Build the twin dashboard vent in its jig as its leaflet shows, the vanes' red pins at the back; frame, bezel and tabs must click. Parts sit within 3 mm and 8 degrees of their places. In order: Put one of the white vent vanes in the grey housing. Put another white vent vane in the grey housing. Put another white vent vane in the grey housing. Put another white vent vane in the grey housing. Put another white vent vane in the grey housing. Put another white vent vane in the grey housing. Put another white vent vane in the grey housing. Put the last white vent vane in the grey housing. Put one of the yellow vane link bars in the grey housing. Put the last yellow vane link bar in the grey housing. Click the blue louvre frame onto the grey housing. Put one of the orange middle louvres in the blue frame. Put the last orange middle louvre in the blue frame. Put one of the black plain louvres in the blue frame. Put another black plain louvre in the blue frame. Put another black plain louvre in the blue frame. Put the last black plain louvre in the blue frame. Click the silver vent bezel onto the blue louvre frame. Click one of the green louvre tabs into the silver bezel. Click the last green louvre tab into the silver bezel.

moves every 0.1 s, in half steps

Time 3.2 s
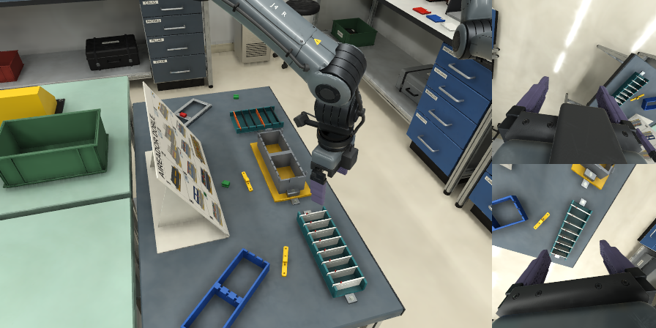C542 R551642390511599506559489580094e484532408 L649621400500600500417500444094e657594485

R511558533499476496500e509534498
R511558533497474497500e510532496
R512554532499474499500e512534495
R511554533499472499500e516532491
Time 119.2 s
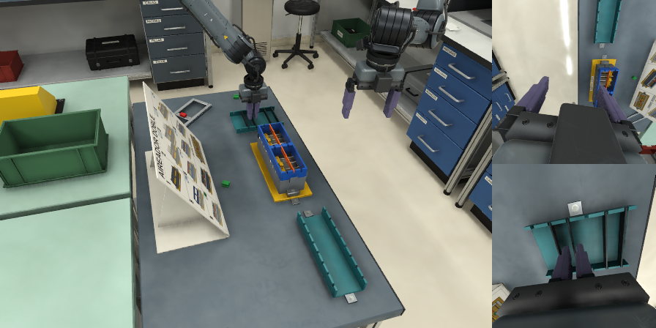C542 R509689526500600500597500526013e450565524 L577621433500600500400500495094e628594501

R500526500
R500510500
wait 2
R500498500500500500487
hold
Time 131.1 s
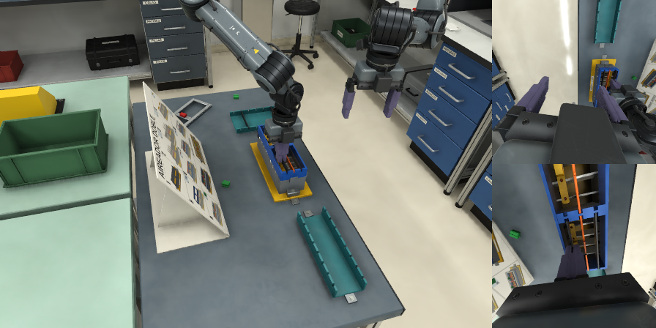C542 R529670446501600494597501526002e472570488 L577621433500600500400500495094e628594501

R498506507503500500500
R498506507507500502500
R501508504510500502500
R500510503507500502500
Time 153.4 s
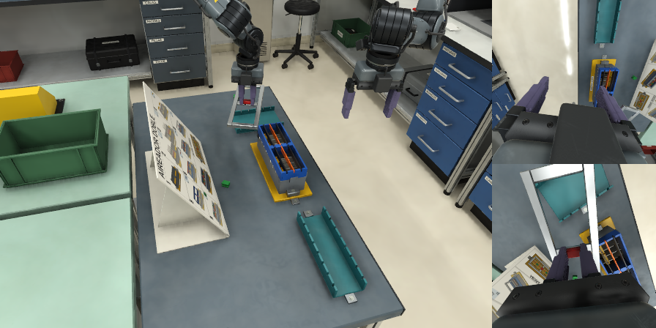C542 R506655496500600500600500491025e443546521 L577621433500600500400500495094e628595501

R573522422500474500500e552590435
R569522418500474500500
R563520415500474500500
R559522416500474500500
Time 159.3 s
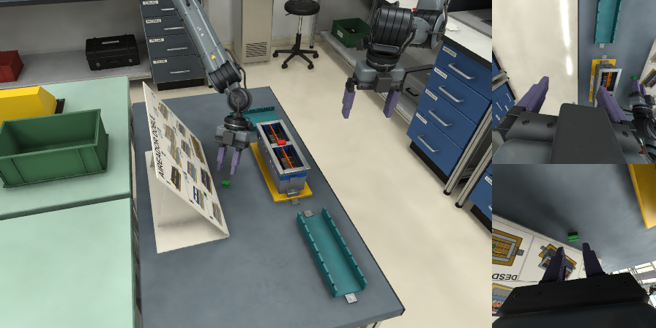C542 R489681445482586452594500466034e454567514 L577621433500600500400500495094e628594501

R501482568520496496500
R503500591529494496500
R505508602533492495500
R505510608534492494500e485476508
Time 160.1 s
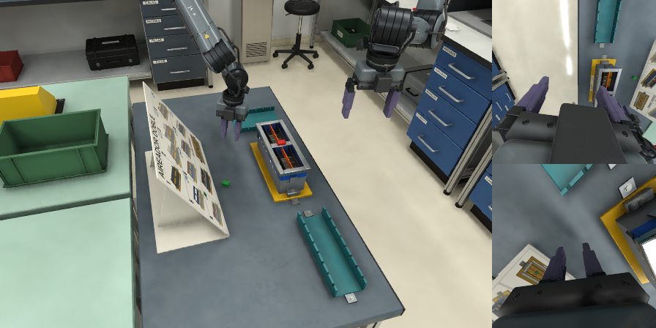C542 R490681489493600494597505477034e447557520 L577621433500600500400500495094e628594501

R503508612536494495500
R503508612536494495500
R503508612534492494500
R503506612534492494500e503508500
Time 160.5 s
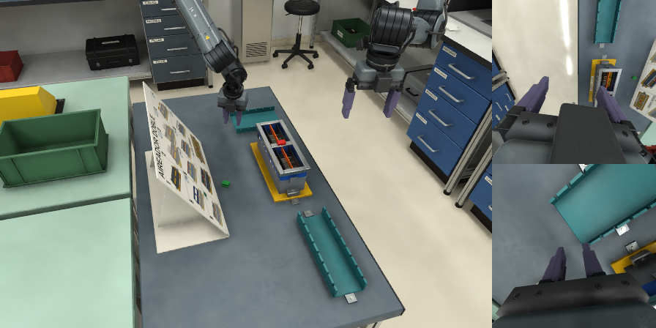C542 R491683513497598520599506484034e447558522 L577621433500600500400500495094e628594501

R503504612534494494500
R503504609534494494500
R503504612534492494500
R503504609534492494500
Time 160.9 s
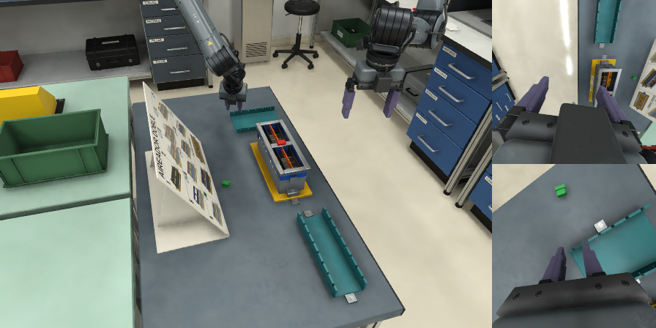C542 R492684535500591541599505490034e449562523 L577621433500600500400500495094e628595501

R502504608534492494500
R502502605533494495500
R503500594529494496500
R502500575523494496500
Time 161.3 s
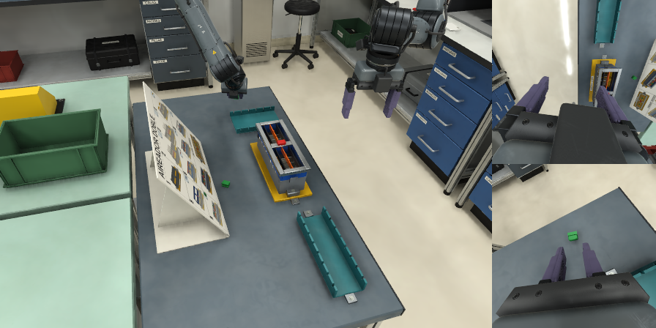C542 R492685561501576565600501496034e453569525 L577621433500600500400500495094e628595501

R500504548516496497500
R500508524509498498500
R499506508
hold
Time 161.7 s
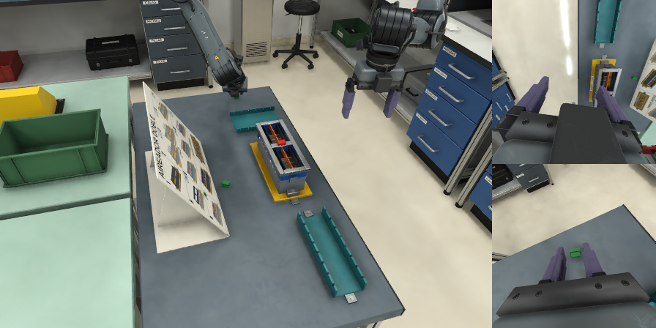C542 R492686568501571571600500499034e455573526 L577621433500600500400500495094e628595501

hold
hold
R500512500
R500522500501502501500
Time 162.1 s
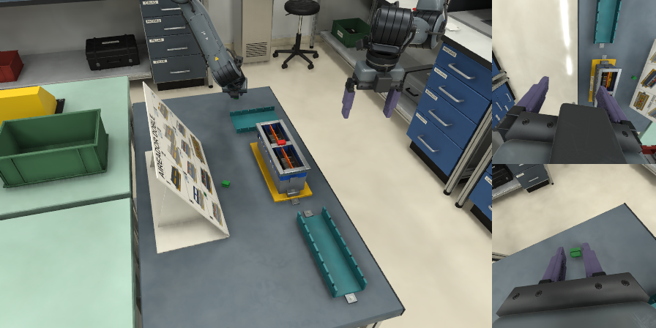C542 R492687568501571571600500498034e455573526 L577621433500600500400500495094e628595501

R501524501
R501522499
R500516500
R500508500
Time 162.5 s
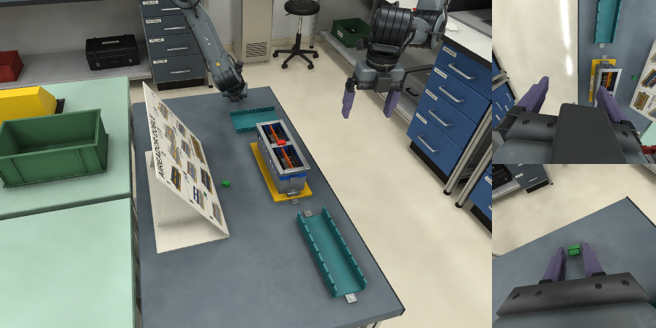C542 R493692568501570571600500498034e458577526 L577621433500600500400500495094e628595501

hold
hold
R500500500500500500466
hold
hold
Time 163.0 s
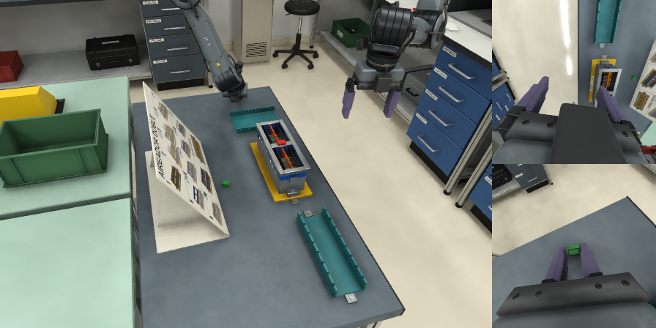C542 R493692568501570571600500498022e458577526 L577621433500600500400500495094e628595501

hold
hold
hold
R499492499499498499500e493490493
R499478499496496496500
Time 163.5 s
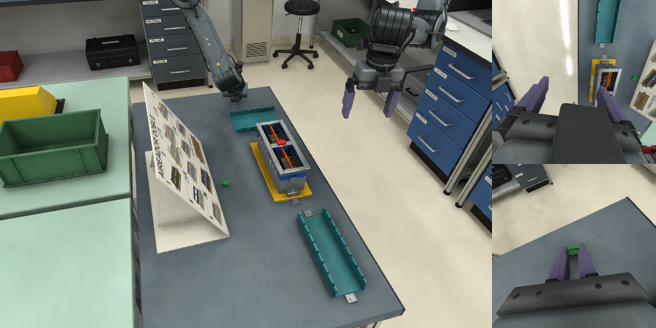C542 R492691568501571571600500498020e458576525 L577621433500600500400500495094e628595501

R502466490491490490500
R507462478487482482500
R512466463484478479500
R516476449483478478500
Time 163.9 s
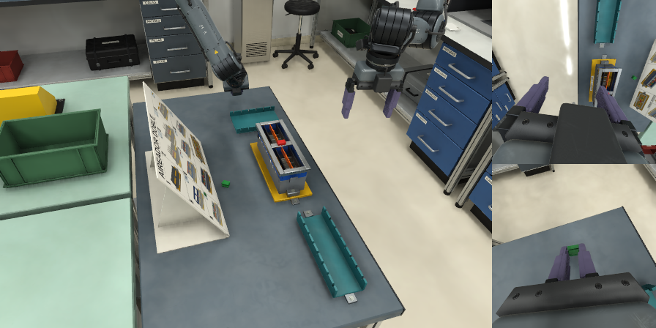C542 R494683564502577564599489511020e452568525 L577621433500600500400500495094e628595501

R519482440482478476500
R522482438482476476500
R521482436483476478500
R521482439483478478500
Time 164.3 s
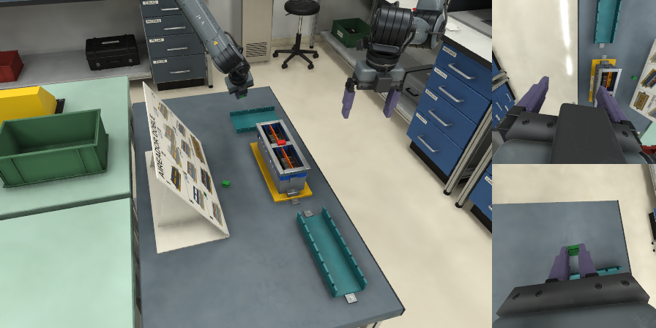C542 R498679550505584553592475531020e449562523 L577621433500600500400500495094e628595501

R521482439482478476500
R521482439482476476500
R522482438482476476500
R522480438483478478500
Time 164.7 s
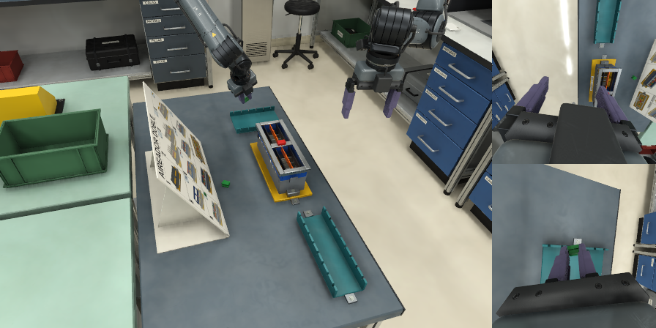C542 R502676538511589544581466548020e447557522 L577621433500600500400500495094e628595501

R522480438483478478500
R521482439483478478500
R521480439482478476500
R522480438482476476500
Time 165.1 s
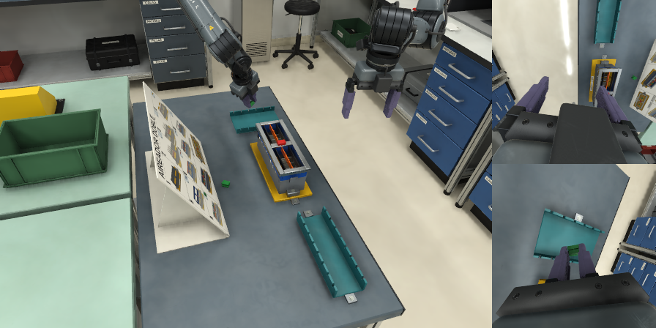C542 R507671524520592535565461566020e445553521 L577621433500600500400500495094e628595501

R524480439483476478500
R524480439483478478500
R522480440482478476500
R521480439482478476500
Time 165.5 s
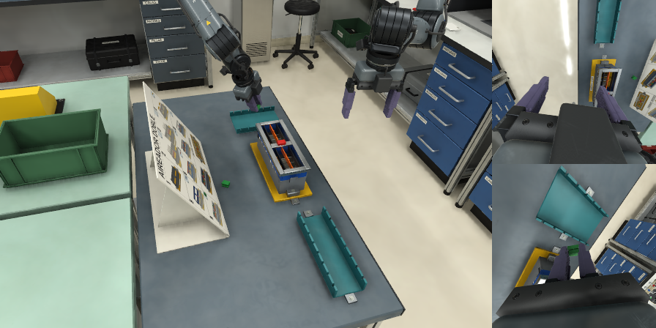C542 R513666509532591526541462583020e444551519 L577621433500600500400500495094e628594501

R524478439483476478500
R524478439483476478500
R524478439482478476500e504496480
R522478440482478476500
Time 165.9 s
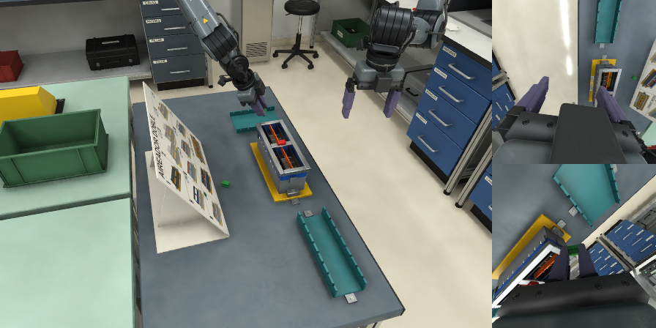C542 R517662497542588521522467592020e445550516 L577621433500600500400500495094e628594501

R522478440482478476500
R523482445484478476500
R520488447483478478500
R518496454482476476500
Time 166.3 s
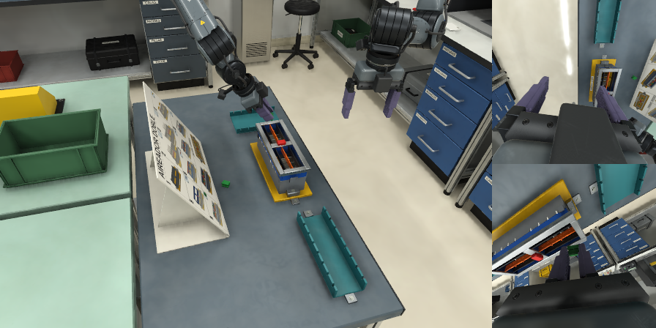C542 R522657483556581518498480598020e446551513 L577621433500600500400500495094e628594501

R515510466483476478500
R512524474483478478500
R508532485483482481500
R505532493487484485500
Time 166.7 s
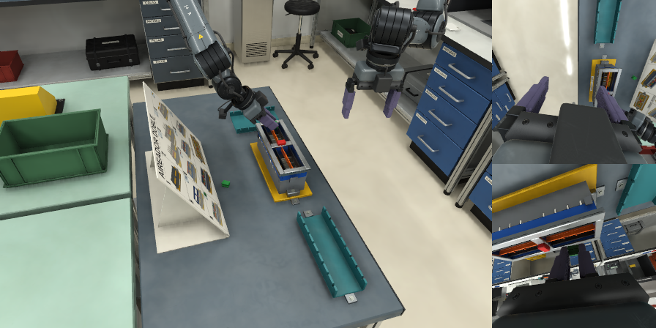C542 R525661477565574518481493598020e450557509 L577621433500600500400500495094e628594501

R503522497492490491500
R500510497496496496500
hold
R499500501
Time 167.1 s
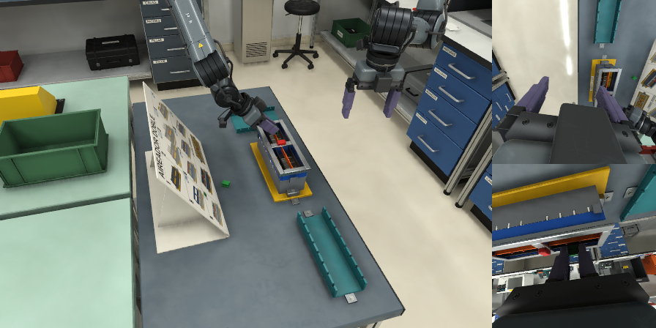C542 R525665476568571518474500597020e452559508 L577621433500600500400500495094e628594501

hold
hold
R500508500
R503516500
R503518500
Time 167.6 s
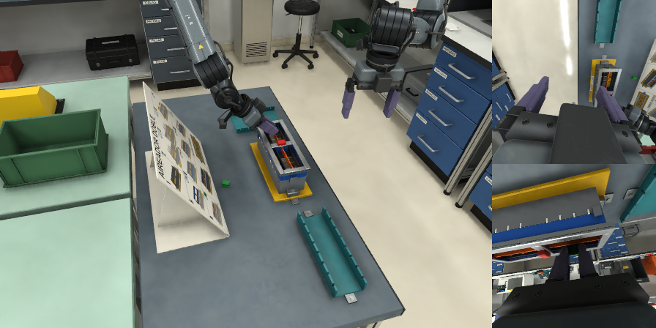C542 R526666476568571518474500597020e452561508 L577621433500600500400500495094e628594501

R500516500500500503500
R500514500
R500514500500500500500
R500518500
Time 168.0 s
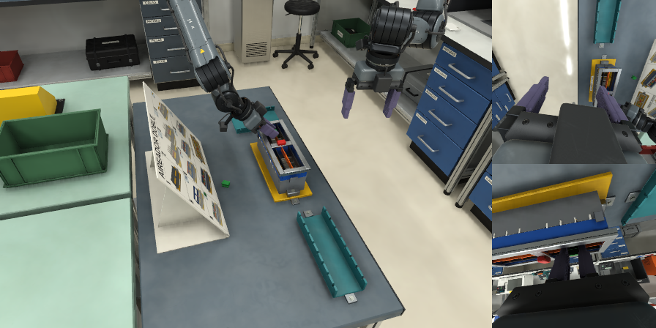C542 R526669476568571519474500597020e453562507 L577621433500600500400500495094e628594501

R500524500
hold
hold
R500516500
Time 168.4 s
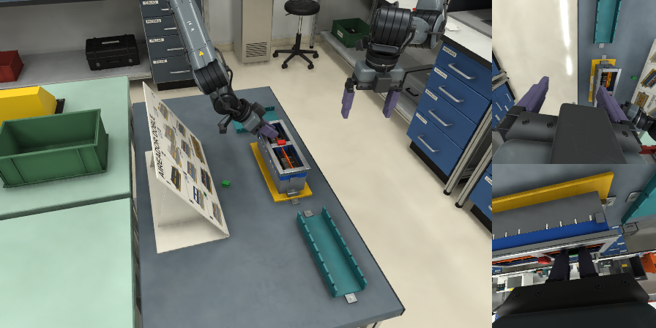C542 R525669476570569519473500596020e454563507 L577621433500600500400500495094e628594501

R501510501
R501508501
hold
hold
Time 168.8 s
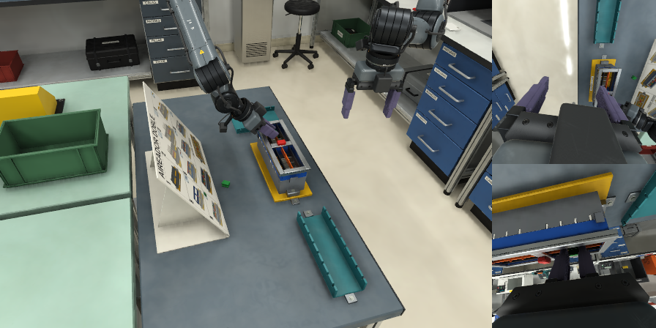C542 R526669476569570519474500597020e454562507 L577621433500600500400500495094e628595501

R500502500
R500496500
R500496500
hold
hold
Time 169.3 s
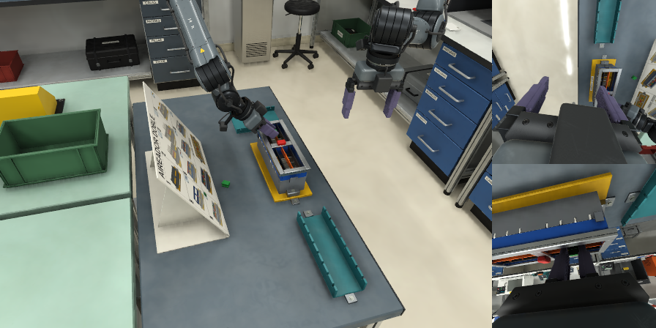C542 R526669476567572518474500597020e453562507 L577621433500600500400500495094e628595501

R500496500500500500510
R500496500500500500509
hold
hold
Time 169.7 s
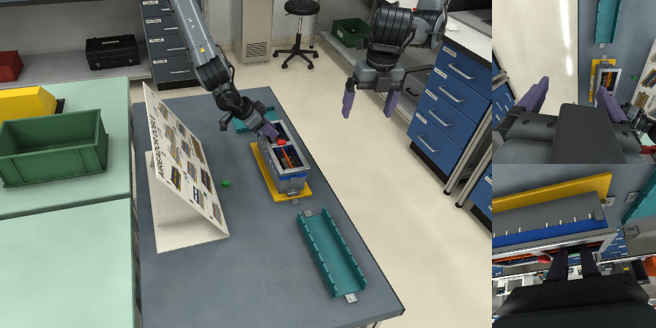C542 R526668476567572518474500597031e453562507 L577621433500600500400500495094e628594501

hold
hold
R500494500
R500478500
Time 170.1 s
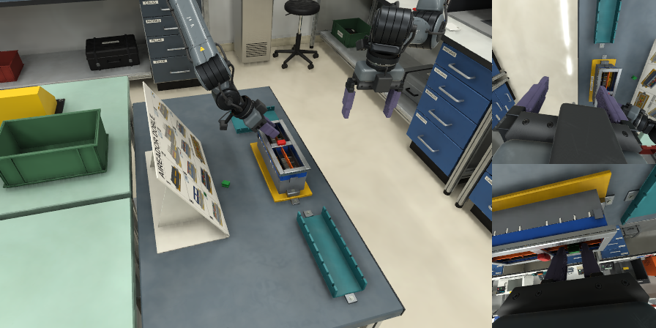C542 R526667476567572518474500597029e453561508 L577621433500600500400500495094e628594501

R496468498496496504500
R493466498486490515500
R490470495479484521505
R486478491479482524500
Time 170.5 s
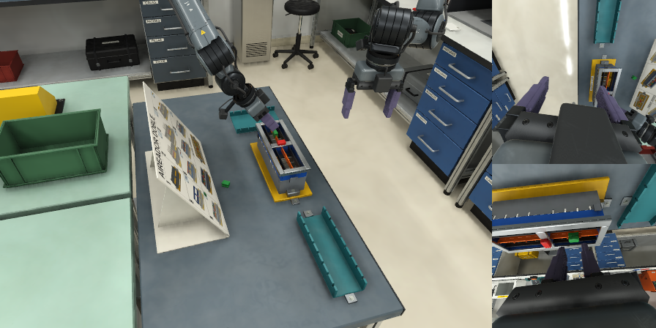C542 R524660475557581515465507594029e449555509 L577621433500600500400500495094e628594501

R481488485479482524500
R477500480479482524500
R473510478479484524500
R469518474477484523500
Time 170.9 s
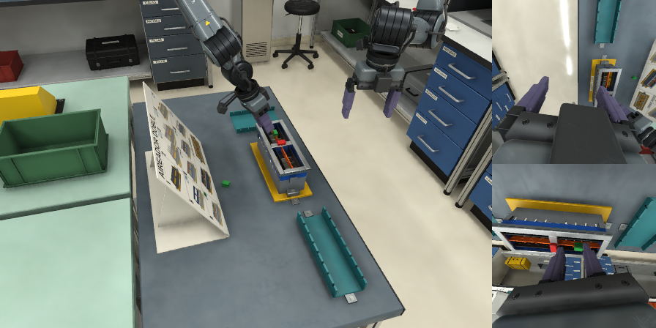C542 R519660472541591508453513587034e448553508 L577621433500600500400500495094e628595501

R466524471476482524500
R465528469477482526500
R465530469477484526500
R464530468477484526500
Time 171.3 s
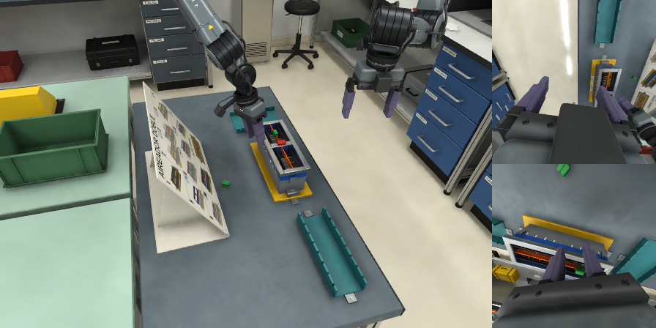C542 R512666465523597496439518577034e449554507 L577621433500600500400500495094e628594501

R464528468479482524500
R465526467479482524500
R464526468476484524500
R464528468476484524500
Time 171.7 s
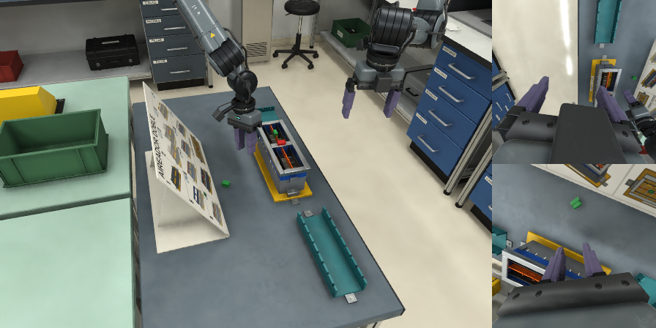C542 R502673457504598479425517564034e451557507 L577621433500600500400500495094e628594501

R464526468477484526500
R465526467477482526500
R465526467476482524500e509512495
R465524467476484524500
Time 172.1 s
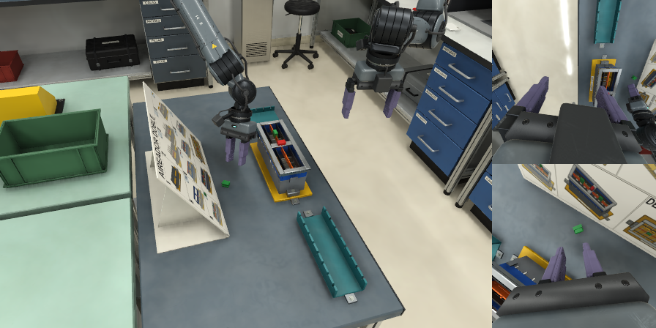C542 R494679450490592462414511550034e452560506 L577621433500600500400500495094e628594501

R468522467476484524500
R471526470477482526500
R476528476479484521500
R487526485482486519500
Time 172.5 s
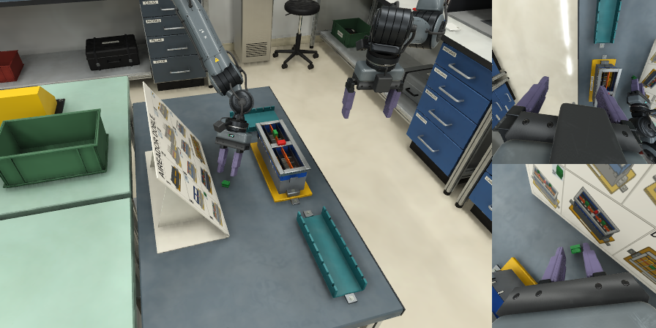C542 R488684443480582446408502538034e456565505 L577621433500600500400500495094e628594501

R493518493488490513500
R500510497494496505500
hold
R500500500
hold
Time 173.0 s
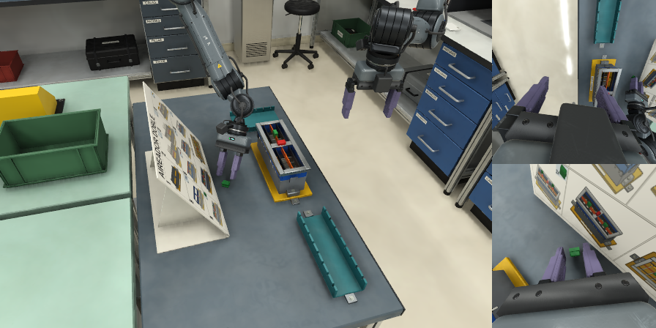C542 R488686443478579442406500535034e459568504 L577621433500600500400500495094e628594501

R500506500
R501516501
R503522503
R501524501
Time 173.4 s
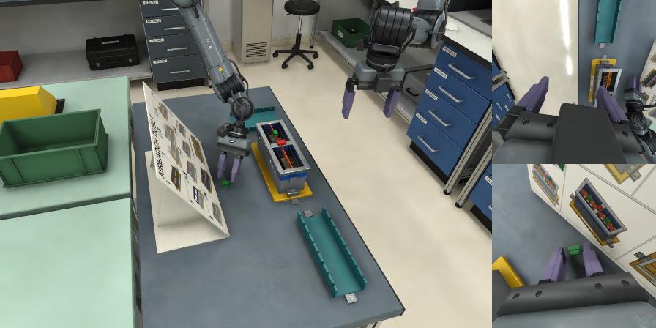C542 R488690443478579442406500535034e460570504 L577621433500600500400500495094e628594501

R500518500
R500510500
R499504499
hold
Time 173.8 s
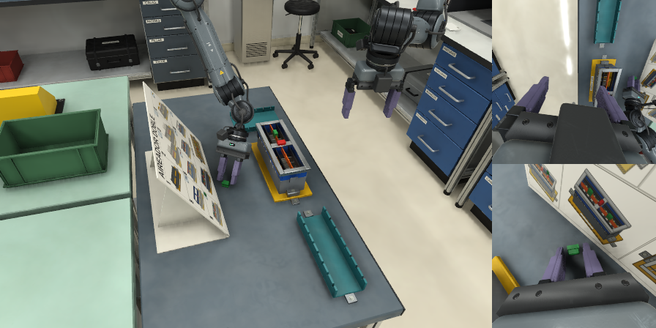C542 R488692443478579442406500535034e462572504 L577621433500600500400500495094e628594501

hold
R500500500500500500466
hold
hold
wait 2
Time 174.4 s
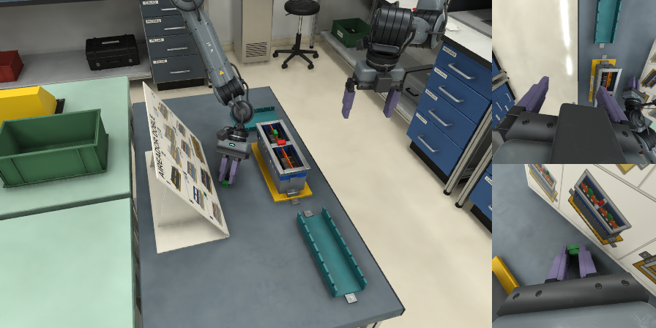C542 R488692443478579442406500535021e462572504 L577621433500600500400500495094e628594501

hold
R500498500
R501486501503502497500
R501474501506504492500
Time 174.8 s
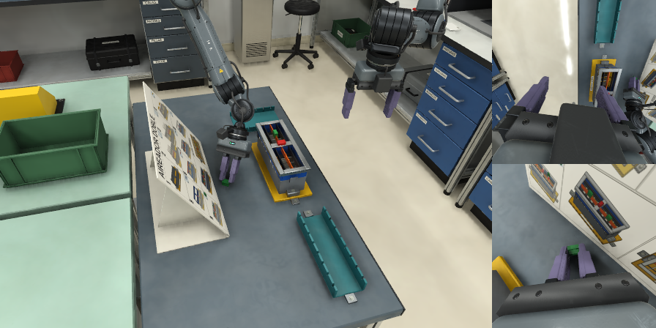C542 R488690443479580444407501536020e461571504 L577621433500600500400500495094e628594501

R504466502514508485500
R511462504520512480500
R517462504521514476500
R519464507523516474500
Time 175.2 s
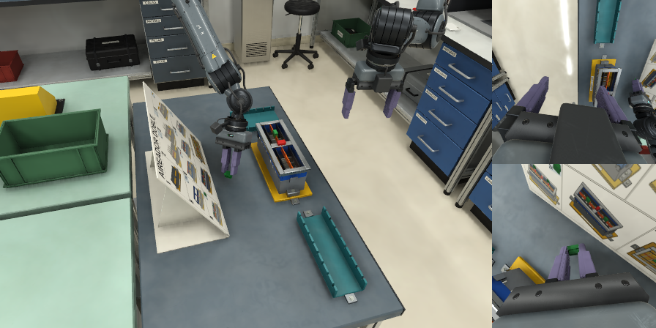C542 R491682444488589457411510545020e455563505 L577621433500600500400500495094e628594501

R525468507524516476500
R530470503524514476500
R537472502524514476500
R539472505523516477500
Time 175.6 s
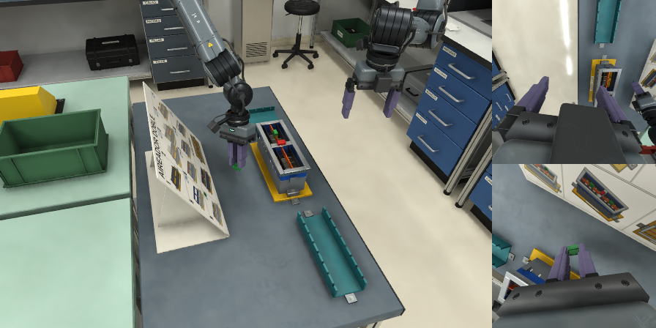C542 R497676445500596472419516556020e453559504 L577621433500600500400500495094e628594501

R544474504521516476500
R546476504523514474500
R545474503524514476500
R545472503523514477500
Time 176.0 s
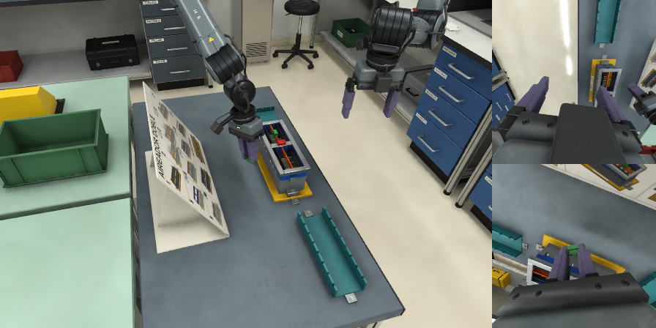C542 R507670446515598488429519568020e455559500 L577621433500600500400500495094e628594501

R546472504521514476500
R546474504521516476500
R545472503524516476500
R545472503524514476500
